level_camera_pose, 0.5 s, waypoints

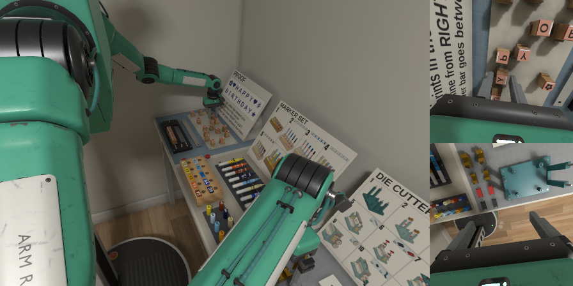R 136 473 264, 0 100 0, 34 0 -94, 110. L -5 712 1243, 0 100 0, -93 -1 -37, 32. Base. Camera 740, 1 59 81, 100 -1 0
R534618316500600500534500406110 L499678561500600500407499463032 B500500500

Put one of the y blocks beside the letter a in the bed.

L499677561499600500407500463000
